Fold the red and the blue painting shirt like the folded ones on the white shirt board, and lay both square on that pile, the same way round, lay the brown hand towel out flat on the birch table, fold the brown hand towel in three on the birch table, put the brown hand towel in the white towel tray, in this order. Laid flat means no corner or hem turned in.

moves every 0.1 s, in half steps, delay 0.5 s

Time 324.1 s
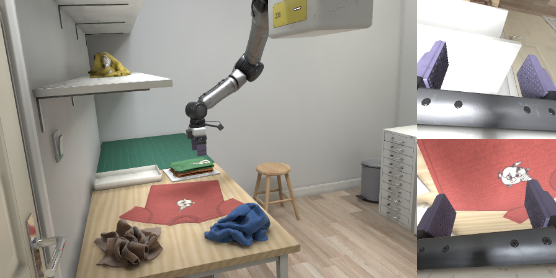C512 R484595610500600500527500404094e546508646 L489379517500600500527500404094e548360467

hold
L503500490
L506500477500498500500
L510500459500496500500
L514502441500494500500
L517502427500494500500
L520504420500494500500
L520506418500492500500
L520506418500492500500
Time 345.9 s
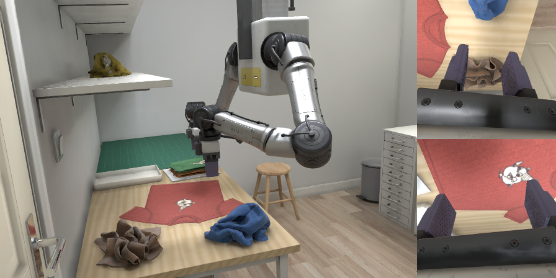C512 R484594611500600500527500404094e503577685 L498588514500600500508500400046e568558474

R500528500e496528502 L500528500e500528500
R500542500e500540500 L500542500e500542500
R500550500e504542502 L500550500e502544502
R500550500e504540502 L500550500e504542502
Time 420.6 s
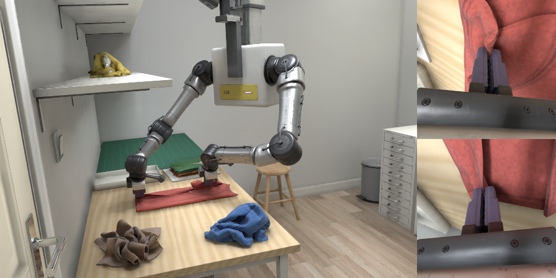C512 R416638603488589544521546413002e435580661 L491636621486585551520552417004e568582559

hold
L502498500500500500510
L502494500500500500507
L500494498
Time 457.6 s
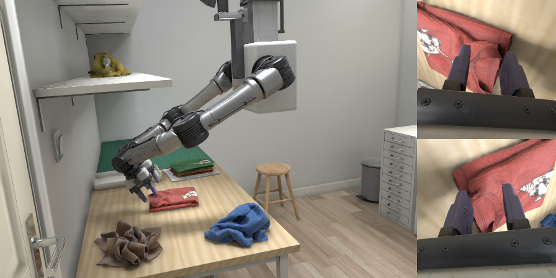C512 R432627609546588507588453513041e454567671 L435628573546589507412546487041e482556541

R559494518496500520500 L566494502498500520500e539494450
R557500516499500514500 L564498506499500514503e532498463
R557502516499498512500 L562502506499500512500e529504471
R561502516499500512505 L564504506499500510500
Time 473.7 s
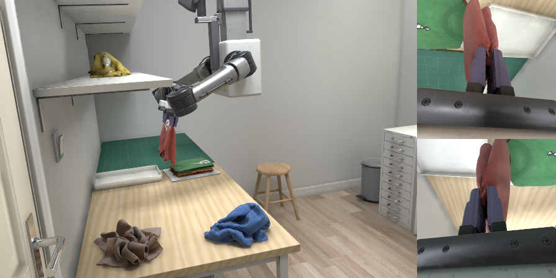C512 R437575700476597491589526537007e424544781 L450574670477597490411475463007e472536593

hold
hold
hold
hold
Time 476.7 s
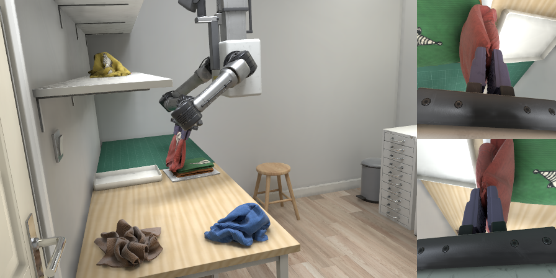C512 R450594706466593486586537535007e433556787 L463594676465593485414462465007e474551601

R525528510497500508500 L523528510497500508500
R525528510497500508500 L525528510497500508500e504520520
R525528510497500506500 L525528510497500508500
R523528510497500506500 L523528510497500506500
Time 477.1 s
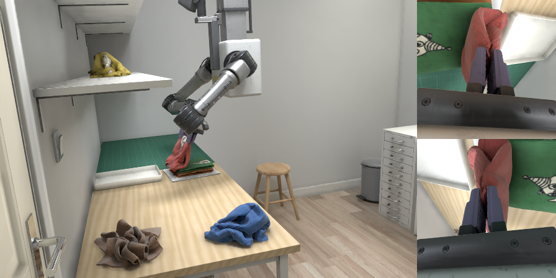C512 R456600709461591484584542535007e437561789 L469600679461591484416458465007e476557605

R525530510497500508500 L523528510497500506500
R525528510497500508500e516514504 L525528510497500508500
R525528510497500508500 L525528508497500508500
R523528510497498508500 L523528508497498506500
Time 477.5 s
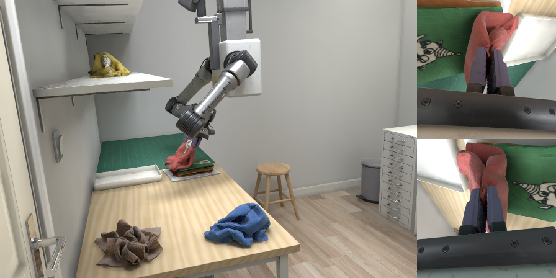C512 R462606711456588482581547533007e441565790 L474606681456588482419452466007e478562609

R523528510497500506500 L525528510497500506500
R525528510497500506500 L525528512497500508500
R525528510497500508500 L525528510495500508500
R525526510495500508500 L525528510495500508500
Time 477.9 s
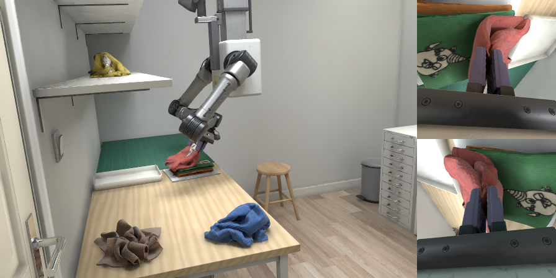C512 R467612714451585480579552532007e445569792 L480612683451585480421447468007e480567613

R525526512495500508500 L525526510497500508500e510520525
R525526512497500508500 L525526512497500508500e520524520
R525526510497500508500 L525526512497500508500e564544502
R525526508497500506500 L525526508497500506500e581548492
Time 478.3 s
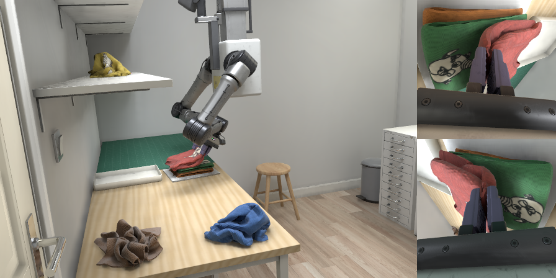C512 R473619716447582478576557532007e450573792 L485618686447582478424443468007e483573618

R525524508 L524524504e565534496
R514518505500500502500 L516518506500500502500e542520500
R508512505 L510512505e528514501
R508508503 L506508503e514508499
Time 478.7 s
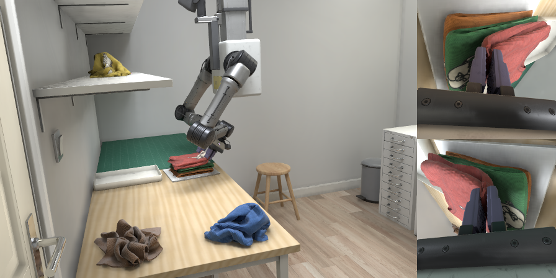C512 R478624718442578476572562530007e455577793 L490624688442578476428437470007e487578623

hold
hold
hold
hold
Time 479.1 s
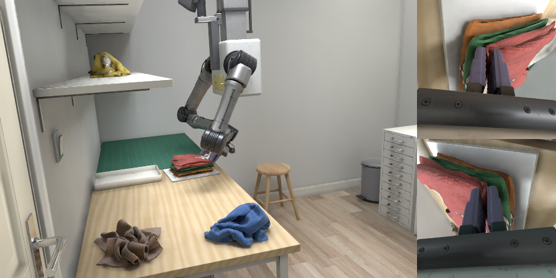C512 R482629720440576475571565529007e459579793 L495629690440576475430435471007e501585622

R502500502500500498509 L504500502e506502497
R502498502500500498510 L504498500500500498506e515504495
R500496502500500498506 L502498500e517504494
R500496500502500500512 L500496500500500498512e515504493
R498494500 L500496500e515504493
R496494498500500500507 L498494500500500500517e515504495
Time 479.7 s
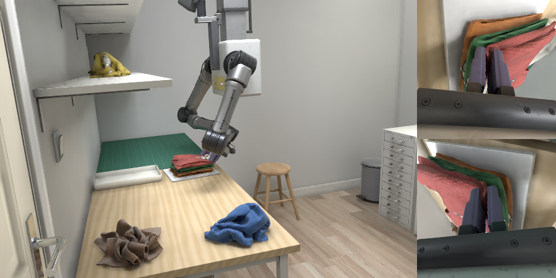C512 R483629720440576475570565529008e459580793 L495629690440576475430435471008e502586622

R496494498 L496494500e515502493
R496494498500500498505 L496494500500500500506e515502493
R496494498 L496496498e515504493
R496496500500500500500 L498496498500500500497e515504493
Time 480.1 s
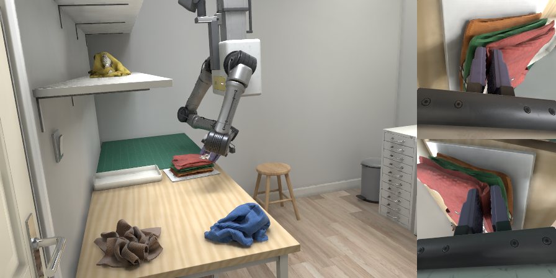C512 R483629720440576476571565529018e459579794 L495628690440576475430435471007e506587621

R498498500 L498496498500500500490e511502495
L500498500500500500490
L500500500500500500490
L500500500500500500508
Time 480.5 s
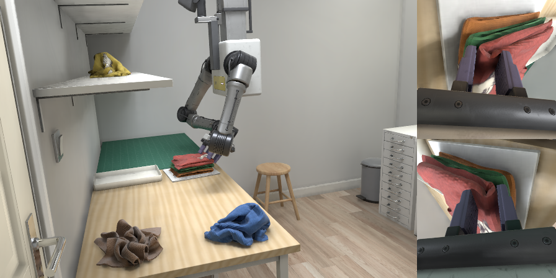C512 R482627720441577476571564529030e458579793 L494627690440576475429435471030e509588620

hold
hold
R506494503 L506494503
R514486503500500500503 L512486505e518506504
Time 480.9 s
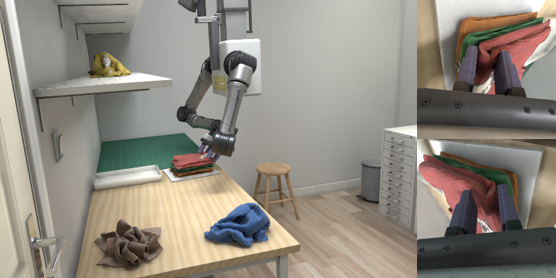C512 R481627719441577476571564529030e458579793 L494627689441576475429436471022e511589620

R520478506e515506508 L517480508e534512505
R520474506500500500505e525510516 L519476508502500500505e540514506
R515474508e519506516 L516472506e542512504
R507472507502500496505 L510472503500500496510e546510502
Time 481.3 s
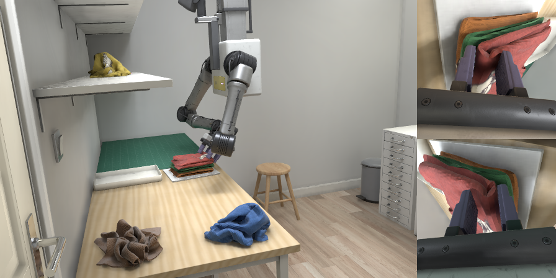C512 R481627719441577476571564529030e458579793 L494626689441577475429436471030e511589620

R499474506505500490500 L505476494503500490500e547506495
R495478506506500484504 L501478486508500485512e544502484
R487482505506500482500 L498480478508500483500e541498476
R482482504508500483504 L495482469508500483504e535492469
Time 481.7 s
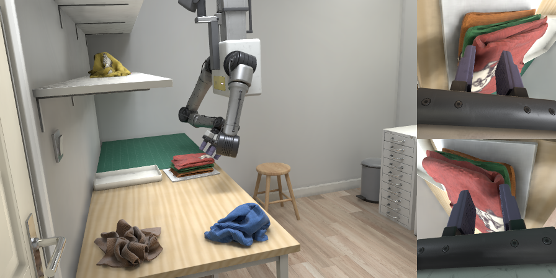C512 R485622720441577476571564529035e461580795 L497622691441577476429436471030e517591621

R477486506508500483500 L491486465508500483500e522488464
R474488503506500484500 L490490463508500485500
R476492502505500488500 L489492469505500488500
R482496502505500492500 L490494475503500492500
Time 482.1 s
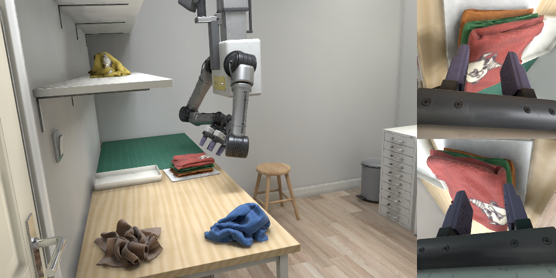C512 R486617722446581478575558531044e461579797 L499617690446581478425442469044e527592619

R490498501 L495498485
R498498500500500498503 L498500496500500500503
hold
hold
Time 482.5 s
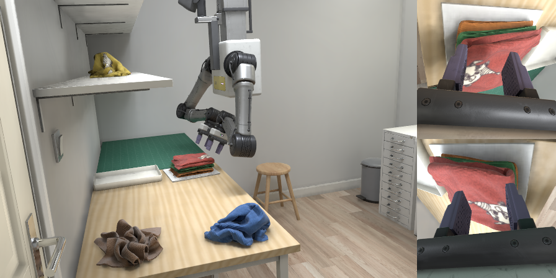C512 R481613723457589482582546534048e456574800 L497614682458589483418454466048e532590612

hold
hold
hold
hold
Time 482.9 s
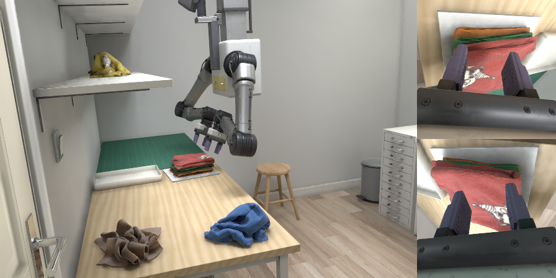C512 R478613723461591484584542535048e454573801 L496613679461591484416458465048e532588608

R500496500 L500496500
R500484500e500482502 L500482500e498482500
R500466500e500464502 L500466500e498464500
R498454500e500456500 L500454500e500456500
R500450500e498458500 L500450500e500458502
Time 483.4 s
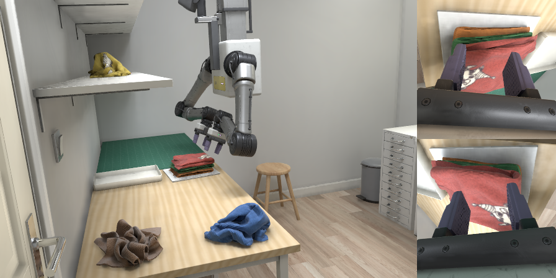C512 R479613723461591484584542535051e454573801 L496613679461591484416458465051e532588608

R500452500e498458500 L500452500e500458502
R500456500e500458500 L500456500e500458500
R500464500e500458502 L500464500e500458498
R500480500e502466502 L500480500e502464496
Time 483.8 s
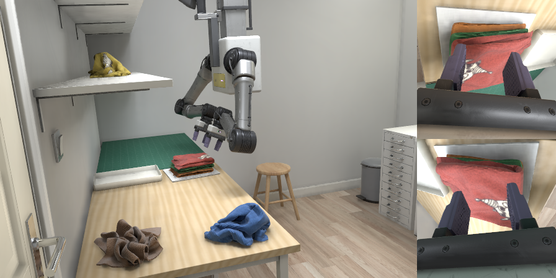C512 R479607723461591484584542535051e454569801 L496607679461590484416457465051e531584608

hold
hold
hold
hold
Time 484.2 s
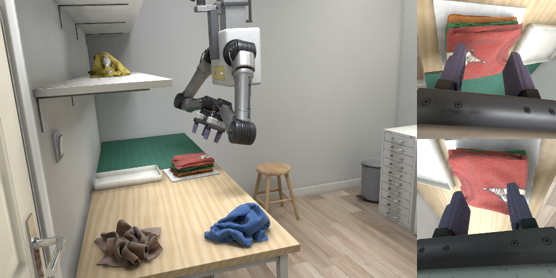C512 R479597723461591484584542535051e454559800 L496597679461591484416458465051e531575609

hold
B500502500
B500506500
B500513500
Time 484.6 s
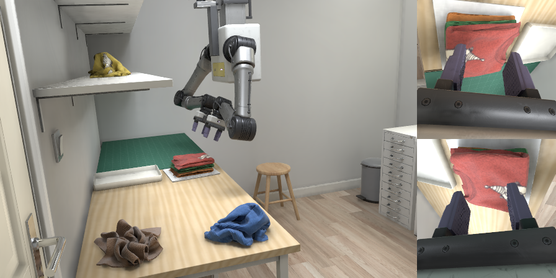C512 R479595723461591484584542535051e454555801 L496596679461591484416458465051e532570608

B500520500
B500526500
B500532500
B500538500
B501544499
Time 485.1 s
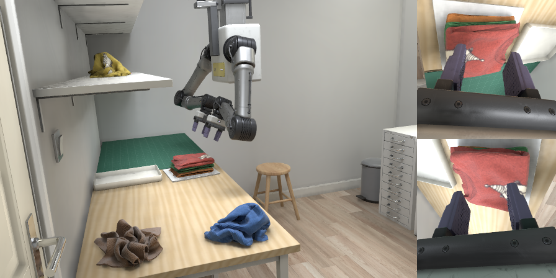C512 R479595722461591484584542535051e454555800 L496595677461591484416458465051e532571607

B501549499
B499554500
B499558500
B501561500
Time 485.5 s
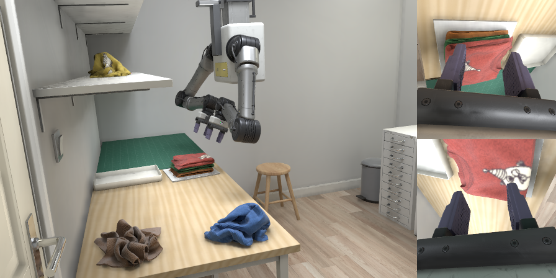C512 R482595710461591484584542535051e457555789 L499595666461591484416458465051e535571597

B501564500
B500567500
L504500500 B500569499
B500571499
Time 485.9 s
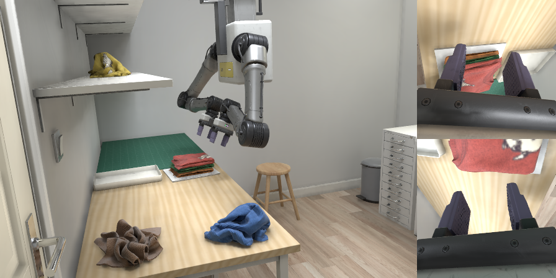C512 R488595688461591484584542535051e463555769 L505595644461591484416458465051e540571576

B500572500
B500572500
B500571499
B500569499
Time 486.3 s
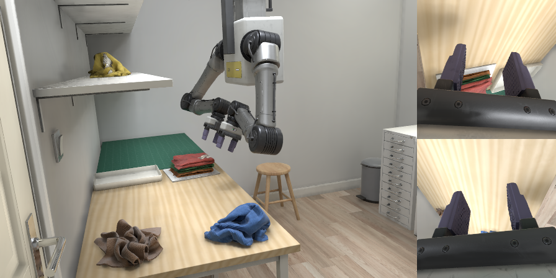C512 R496595660461591484584542535051e470555742 L513595616461591484416458465051e547571549

B499568500
B499566500
B500563500
B500560500
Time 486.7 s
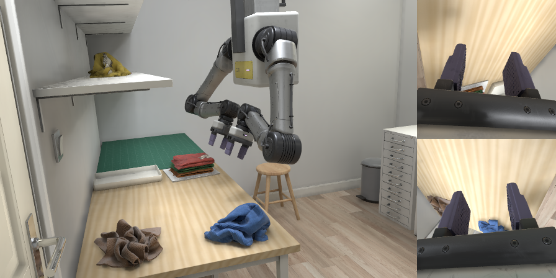C512 R504595630461591484584542534051e479555711 L521595585461591484416457466051e556571518

B500556500
B500552499
B500546499
B500541500
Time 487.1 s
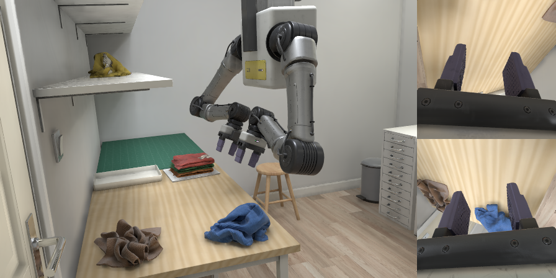C512 R513595601461591484584542534051e487555682 L530595557461591484416458466051e564571489

B500535500
B500529500
B500523500
B500517500
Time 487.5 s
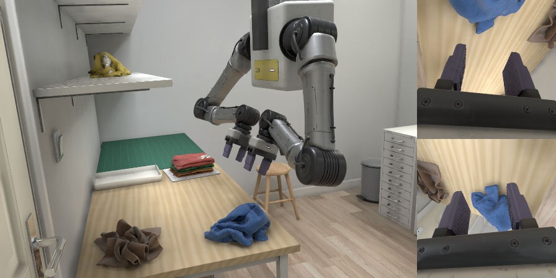C512 R519595578461591484584542534051e494555658 L536595533461591484416457466051e570571465

B500510500
hold
hold
hold
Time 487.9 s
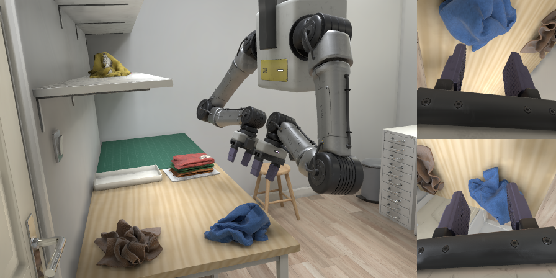C512 R522595563461591484584542534051e498555642 L539595519461591484416457466051e574571450

hold
hold
hold
R500500500500500500503
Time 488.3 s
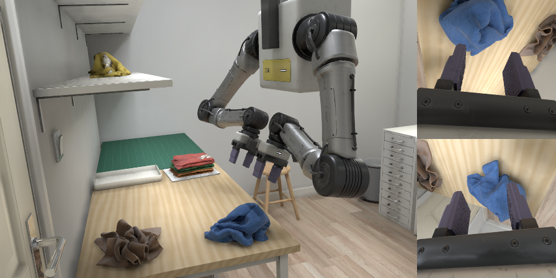C512 R523595560461591484584542534051e499555638 L540595516461591484416458466051e576571445

R496504500500502496500 L497504492500502496500
R490508499503502490507 L492506481503502490507
R480510498505504486500 L485510470505504486500
R476514500506504482507 L482512462506506482514
R474518499508506479500 L480514454508506479500
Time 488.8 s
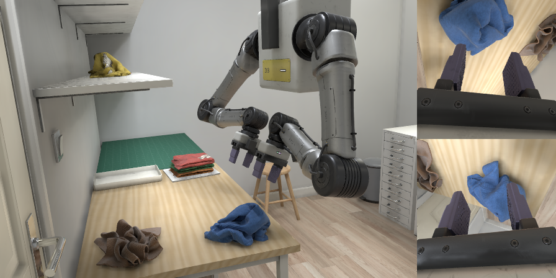C512 R523595560461591484584542534051e499555638 L540595516461591484416458466051e576571445

R472518499508506477507 L479516452508506477508
R470518497508506475500 L479516450508506475500
R472518499508506475505 L479514450508506475506
R474516497508508479500 L480514454508506477500
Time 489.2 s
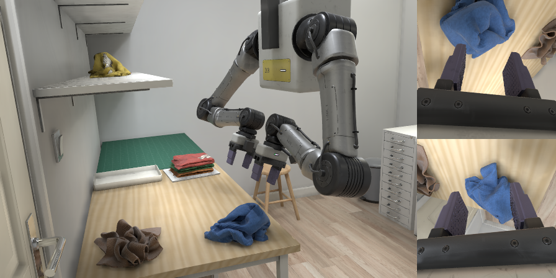C512 R521597560466593487587536533058e498554638 L538597512466593487413464467054e575568441

R476514498506506480503 L482514458506506480500
R482512498506504484500 L487510469506504484500
R488508501503502490500 L490506479503504488500
R496504500503502494500 L495504489
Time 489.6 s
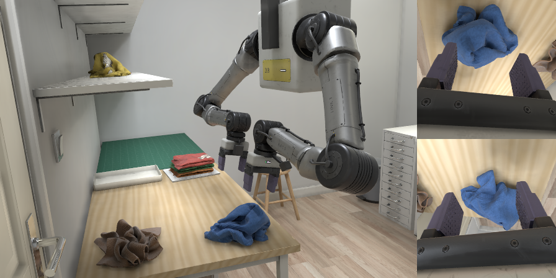C512 R515601560483598494593518531072e495550639 L534600502483598494407481469071e574561430

L498502496500500500503
hold
R500500500
hold
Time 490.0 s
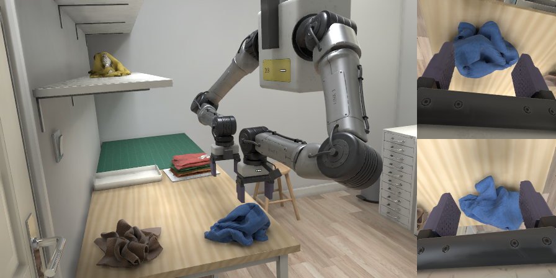C512 R510604560498600499596502527080e492548639 L530603493498600499404498473077e572554423

hold
hold
hold
R500500500500500500460
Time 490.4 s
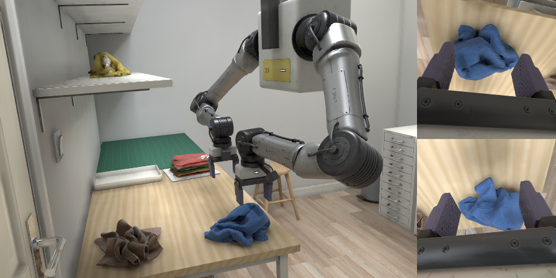C512 R509605560500600500596500526080e492548639 L529603491500600500404500473077e572553422

R500500500500500500460
R500500500500500500460
hold
hold
R500500500500500500463
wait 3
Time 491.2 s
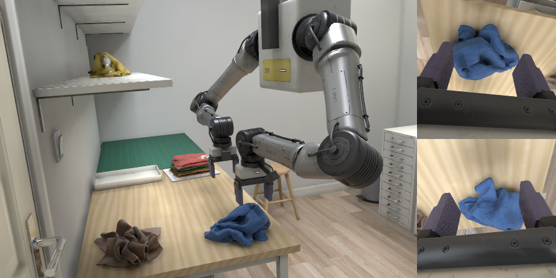C512 R509605560500600500596500526080e492548639 L529603491500600500404500473080e572553422

hold
hold
hold
hold
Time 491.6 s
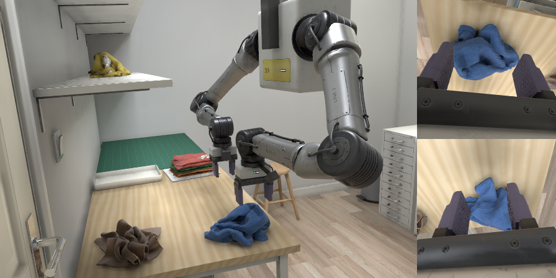C512 R509605560500600500596500526046e492548639 L529603491500600500404500473080e572553422

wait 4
R504508496496500500500
R509518491494500499500
R513528485492500497500
R518534478488498497497
R522542476486500497500
R525546474484500496500
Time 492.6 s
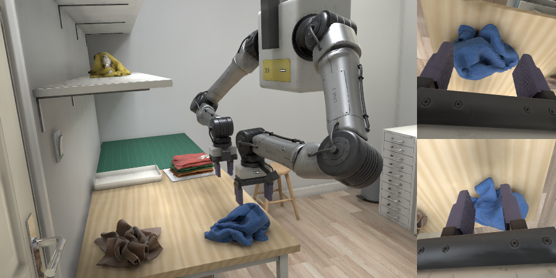C512 R509605559500600500596500526036e492548639 L529603491500600500404500473080e572553422

R527546472484500496500
R525544472484500496500
R523542474486500497500
R520538478488500497500e513514489
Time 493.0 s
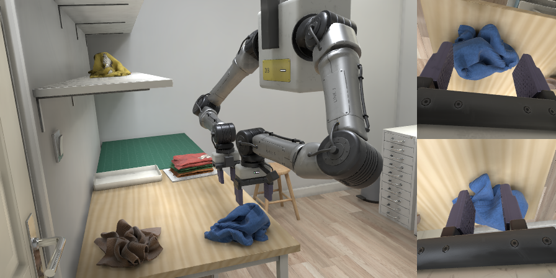C512 R513611556502600493596500527036e494551638 L529603491500600500404500473080e572553422

R516530483490500497500
R509520489492500497500
R507510495
hold
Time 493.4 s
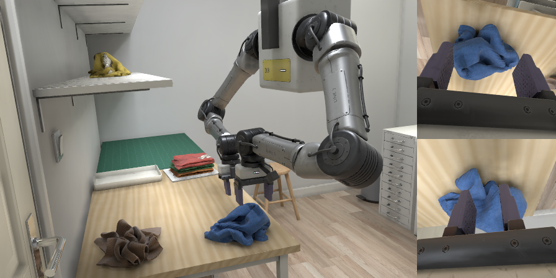C512 R518622550505598481596500527033e500556636 L529603491500600500404500473080e572553422

hold
hold
R500504496
R501508492
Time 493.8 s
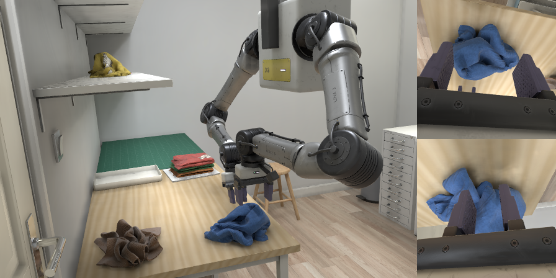C512 R521628546507597475596500527033e502559634 L529603491500600500404500473080e572553422

R503514488
R505520486
R506524484
R506524484
R503526486
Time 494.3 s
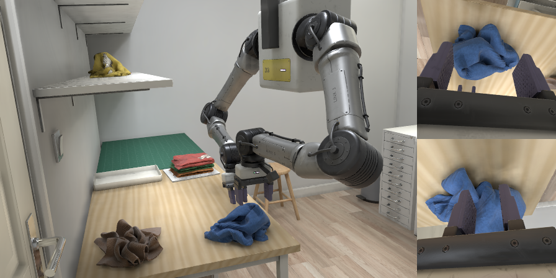C512 R521628546507597475596500527033e502559634 L529603491500600500404500473080e572553422

R503528488
R503528490
R503524492
R503518494500500502497
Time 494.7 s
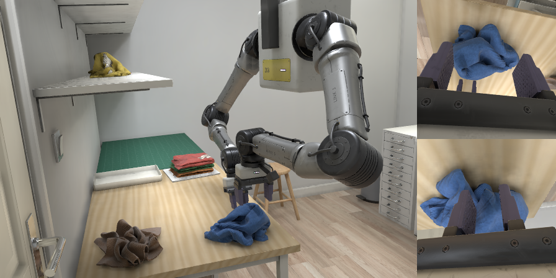C512 R522632543507597475596500527033e504561630 L529603491500600500404500473080e572553422

R500514496500500502496
R500508498500500500509
hold
hold
